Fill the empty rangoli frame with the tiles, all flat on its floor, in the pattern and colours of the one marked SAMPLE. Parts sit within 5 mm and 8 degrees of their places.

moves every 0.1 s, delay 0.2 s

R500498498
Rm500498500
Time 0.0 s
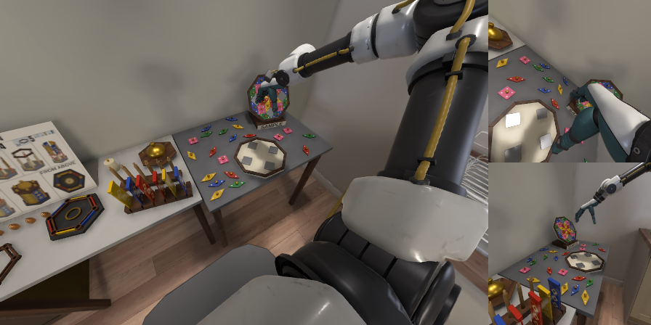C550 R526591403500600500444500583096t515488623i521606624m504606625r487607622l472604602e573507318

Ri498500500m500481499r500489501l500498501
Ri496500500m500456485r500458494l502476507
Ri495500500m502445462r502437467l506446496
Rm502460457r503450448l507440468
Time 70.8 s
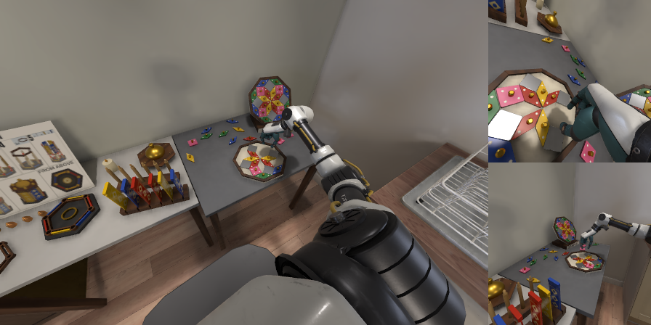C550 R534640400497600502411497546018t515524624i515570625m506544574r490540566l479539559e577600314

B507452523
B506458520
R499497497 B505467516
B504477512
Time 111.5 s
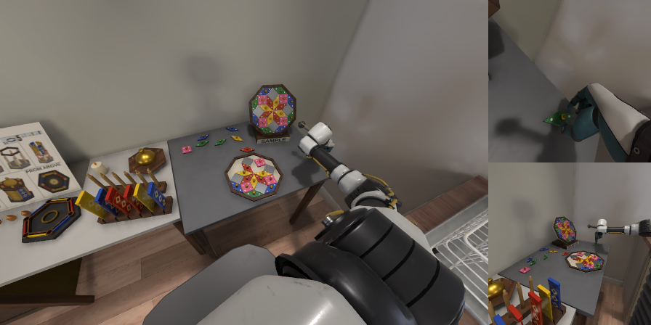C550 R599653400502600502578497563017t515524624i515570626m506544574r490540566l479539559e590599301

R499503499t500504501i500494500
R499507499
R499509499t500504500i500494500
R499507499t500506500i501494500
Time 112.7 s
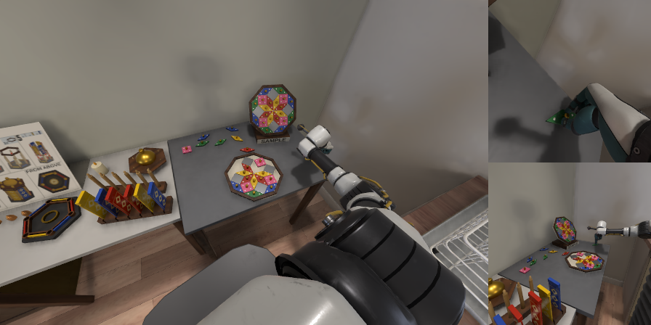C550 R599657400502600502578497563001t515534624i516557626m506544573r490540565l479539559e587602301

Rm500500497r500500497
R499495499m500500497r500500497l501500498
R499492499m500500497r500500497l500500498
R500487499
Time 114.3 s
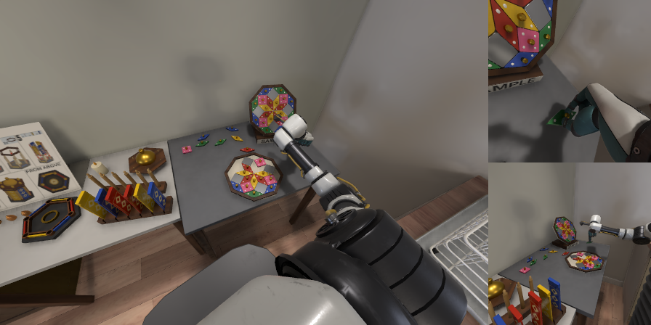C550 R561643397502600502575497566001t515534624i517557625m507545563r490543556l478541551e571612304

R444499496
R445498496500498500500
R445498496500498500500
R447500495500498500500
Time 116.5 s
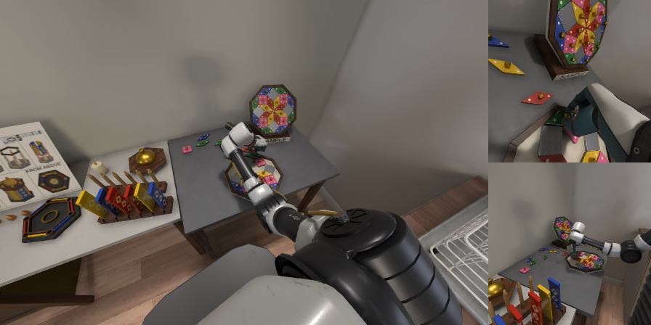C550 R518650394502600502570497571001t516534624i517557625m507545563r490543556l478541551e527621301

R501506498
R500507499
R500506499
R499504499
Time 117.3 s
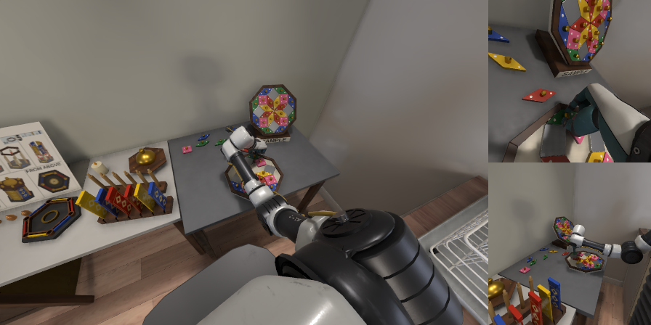C550 R518654394502600502570497572001t516534624i517557625m507545563r490543556l478541551e528622300

Rt501505499i500495499
Rt500499500i500499500
Rt500498500i500502500
R500497499t500496500i500504500
R500495499t500490500i499512500m500500502r500499502l500499502
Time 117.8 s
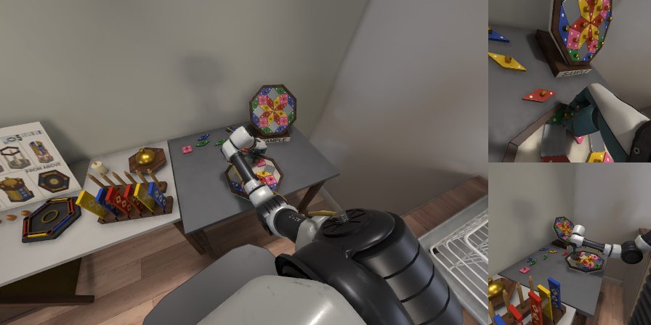C550 R518654394502600502570497572004t515532624i516558626m507545563r490543556l478541551e528622300

R500491499t500492500m500497504r500497503l500499504
R500485499t500495500m500500505r500498506l500499503
R500481498m500499507r500499504l501499505
R502482493500501500500m500500506
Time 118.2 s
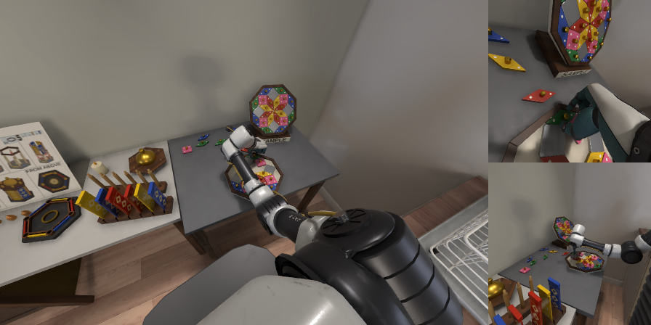C550 R518652394502600502570497572016t515524624i515568626m507543566r490541558l478540554e528621301

R504486486500502499500m500500505r500500502l501499504
R508490477500503499500r500500502l500500502
R510492469500503500500m500500502r500500502
R513495463500504500500r500500502
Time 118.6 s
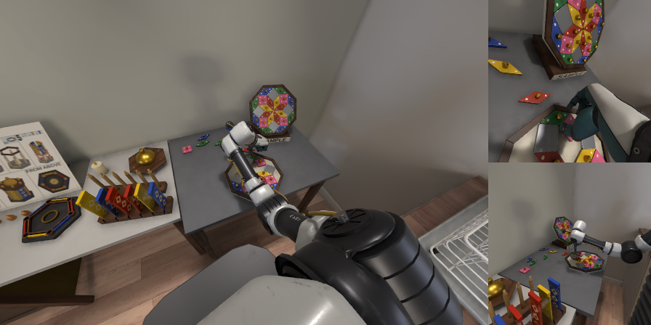C550 R519646391502600502571497570018t515524624i515570626m507544573r490540563l479539559e530623299

R514497461500505500500r500500502
R513503462499505500500
R511507466499505500500
R509510473
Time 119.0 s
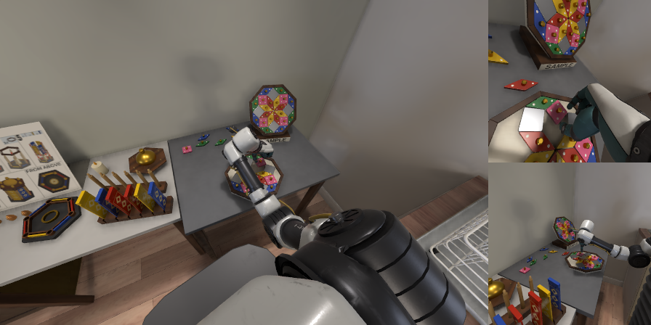C550 R525645377502600503575497566018t515524624i515570626m507543574r490540565l478539559e536628289

R506510480500502500500
R503506489
R501502495500501500500
hold
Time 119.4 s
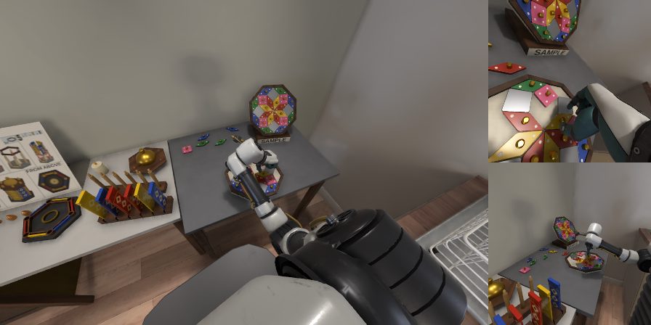C550 R528650367502600502578497563018t515524624i515570626m507543574r490540566l479539559e540631282

hold
hold
R499502500t500505500i500493500
R499507499
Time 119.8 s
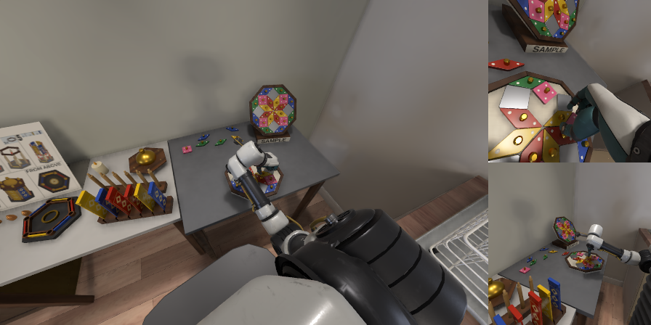C550 R529650366502600502578497562018t515524624i515570626m507543574r490540566l479539559e540631282

R500509499t500505500i500493500
R500507499t500505500i501493500
R500503500t500504500i501493500
R499501499t500504500i501493500
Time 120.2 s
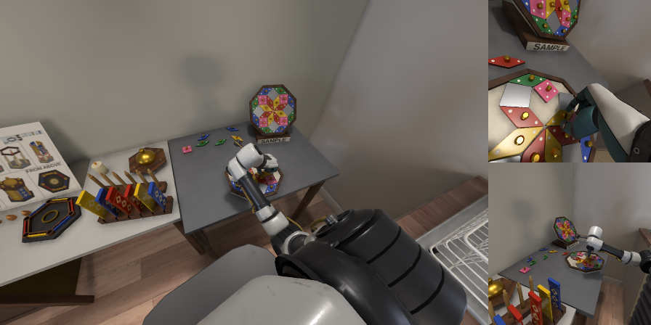C550 R528654367502600502578497562006t515531624i516560626m507543574r490540566l479539559e540631281

Rt500505500i501493499
Rt500501500i500496499
Rt500506498i500493497m500500499r500500499l500500499
Rt500509497i501490496m500500497r500500497l501500497
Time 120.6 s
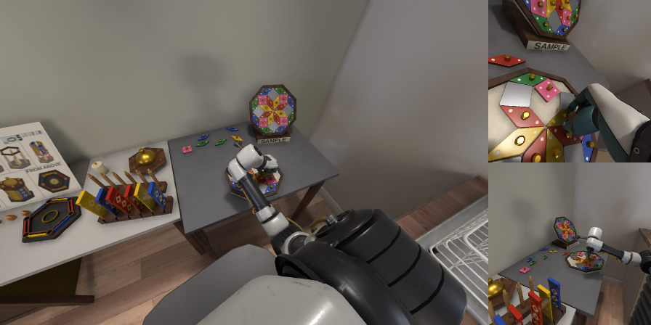C550 R528654367502600502578497562002t515532625i516556626m507543574r490540566l479539559e540631280

Rt501510497
Rt501510497m500500497r500500497l501501497
Rm500500497r500500497l500500498
R500496499m500500497l500500498
R500493499i502490497m500500497r500500497l500500498
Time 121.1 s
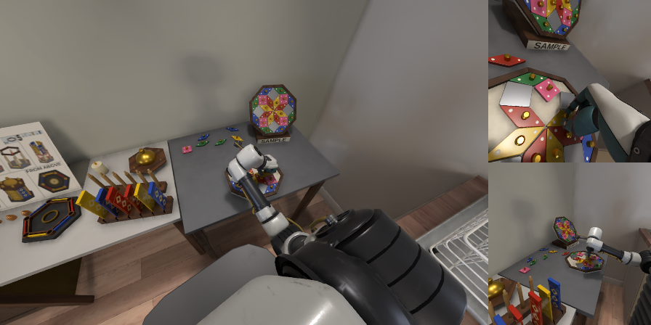C550 R528654367502600502578497562001t515533624i516555626m507543570r490540562l479540556e540631280

R500489499
R500487499m500500497r500501497l500501498
R500489499
R501493500500499500500m500500497l500501498
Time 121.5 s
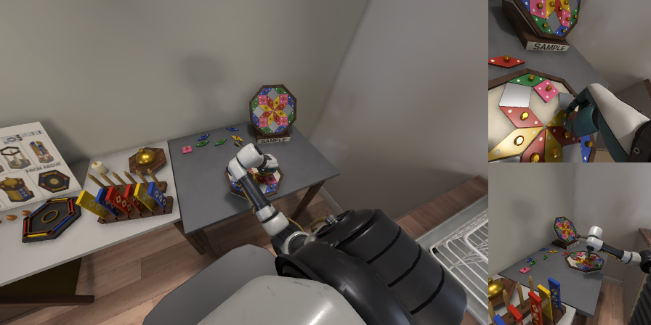C550 R529652366502600502578497562001t515533624i517556626m507544567r491540559l479540554e540631281

Rm500501498r499501499
hold
hold
Rm500501499r500502499l500501499
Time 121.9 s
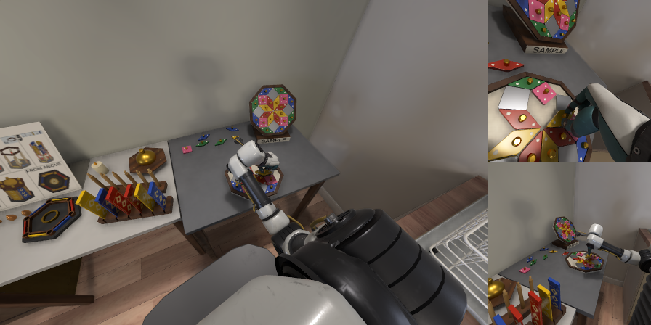C550 R529650367502600502577497563002t515533624i517555626m507545563r490543556l478542551e541631282

hold
R499499498
hold
R499499499
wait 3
R500500499500502499500
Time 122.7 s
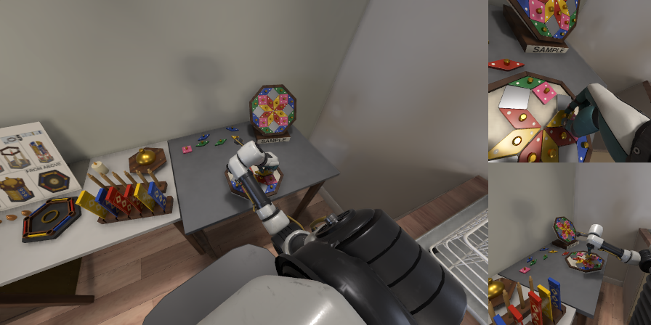C550 R529650367502600502577497563002t515533624i517555626m507545563r490543556l478542551e540631282

R500502498500504499500
R499505498
R499507499
R500507499
R500506499
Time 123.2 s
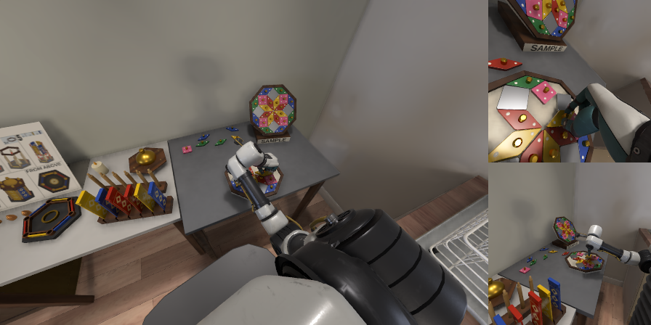C550 R529652366503600502580497560002t515533624i517555626m507545563r490543556l478542551e539631281

hold
Rt502509498
hold
hold
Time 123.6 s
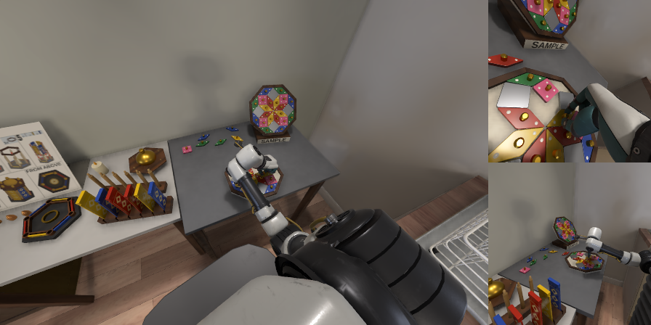C550 R529654366503600502580497560002t515533624i517555626m507545563r490543556l478542551e539631281

Rt501505499i500495499
Rt499500500i500501500
Rt500498500i500502500
R500498499t500496500i500504500
R500495499t500490499i499513499m500500502r500499502l500499501
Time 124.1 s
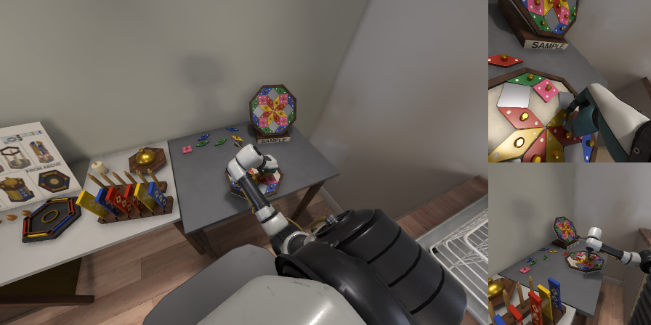C550 R529654367503600502580497560004t515532625i516556626m507545563r490543556l478542551e539631281

R500491499i499513499m500498506r500496504l501497503
R499485499t500496500i499509499m500499504r500499505l500498504
R499482500m499499507r500499503l501499506
R496482506m499500506r500501505
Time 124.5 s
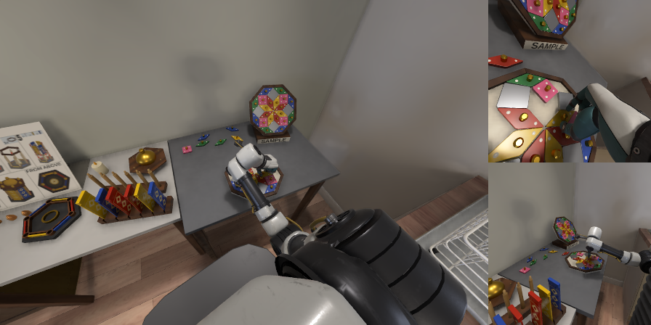C550 R529652366503600502580497561018t515523624i516568625m507544567r490541559l478540553e539631281

R493486515t500501500m500500502l501499504
R488490526i500499500m500500502l500500502
R484493535500499500500m500500502r500500502l500500502
R480495542l500500501
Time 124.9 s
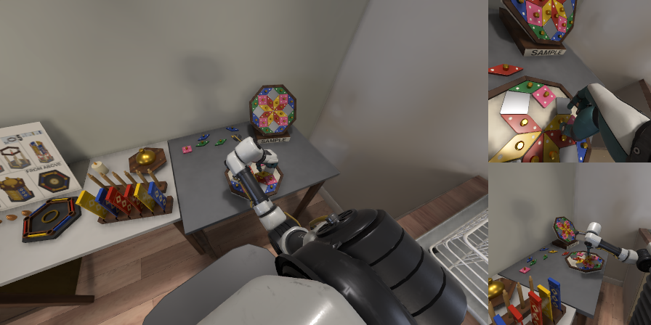C550 R527646371503600502580497560018t515524624i515570625m506544571r490541564l479539558e535629288

R479497546r500499501
R478497548501499500500m500500501r500499501
R478499548
R479502545501499501500
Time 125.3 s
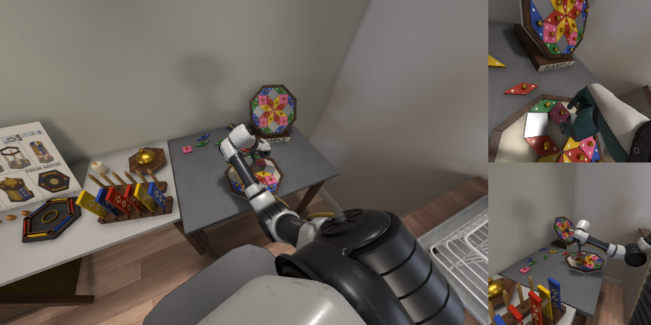C550 R518645390503600501579497561017t515524624i515570625m506543574r490540566l479539560e525620302

R482507540
R486515531501499500500
R490520521501499500500
R494515510
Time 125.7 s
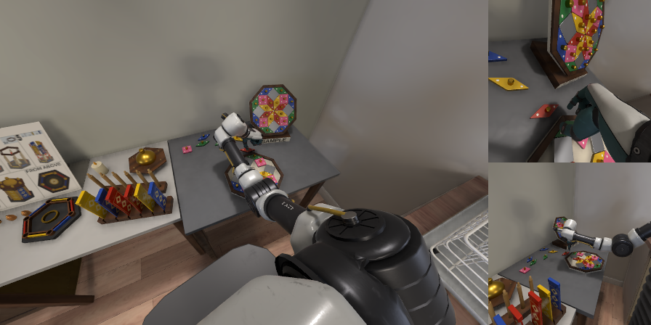C550 R511649407503600501578497562017t515524624i515570625m506543574r490540566l479539560e516608313

hold
R499499499
hold
hold
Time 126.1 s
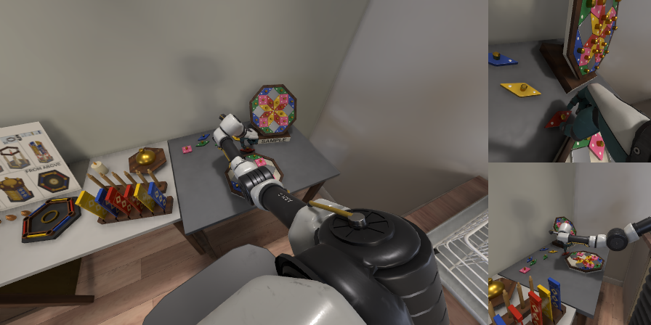C550 R510653410502600502578497563017t515524624i515570625m506543574r490540566l479539560e514605315

R500502499t500505500i500496500
R500507499
R500509499t500505500i500496500
R500507499t500504500i500496500
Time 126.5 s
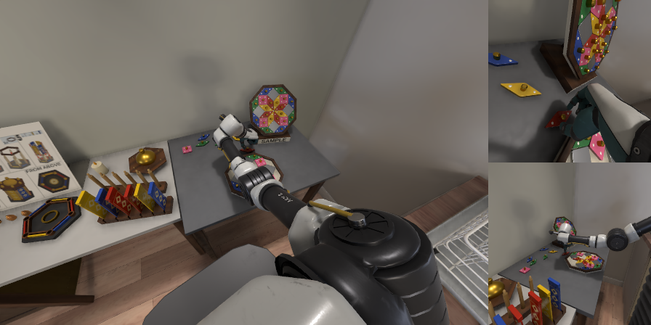C550 R510654410502600502578497563014t515526624i516568625m506543574r490540566l479539560e514605316

Rt500504500i500496500
Rt500504500i500496500
R500498498t500504500i500496500
Rt500504500i500495500
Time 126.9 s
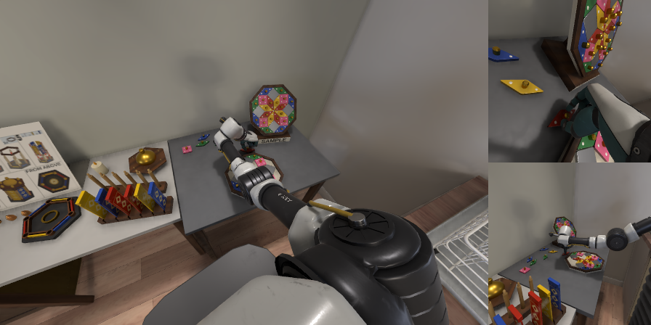C550 R510657410502600502578497563005t515532624i516562625m506543574r490540566l479539560e514605316

Rt499504500i500495500
Rt500501500i500499500
Rt501504498i501496498m500500499r500500499l500500499
Rt501509497i501492497m500500497r500500497l501500497
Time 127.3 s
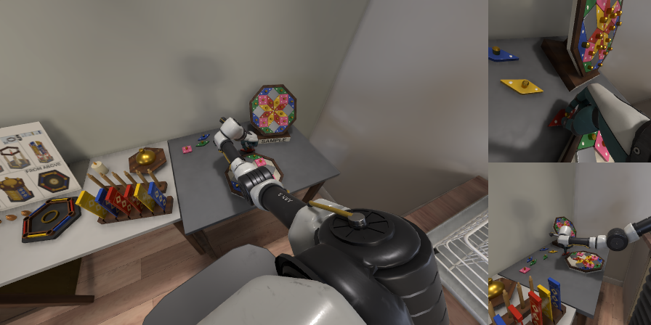C550 R510657410502600502578497563001t515535625i516559626m506543574r490540566l479539560e514605316

hold
Rm500500497r500500497l501501497
Rm500500497r500500497l501500497
R500497499t500507498m500500497r500500497l500500498
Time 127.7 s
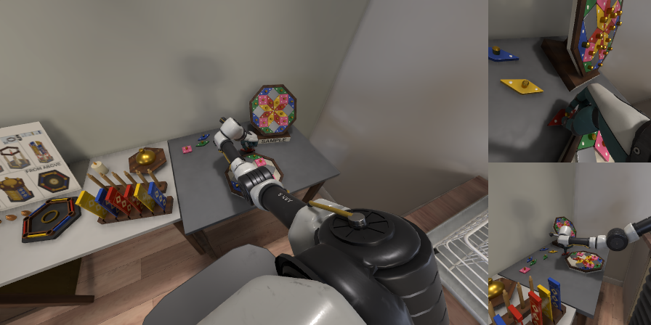C550 R510657410502600502578497563000t516536624i516559625m506544572r490540563l479539557e514605316

Rm500500497r500500497l500500498
hold
Rm500500497r500501497l500501498
hold
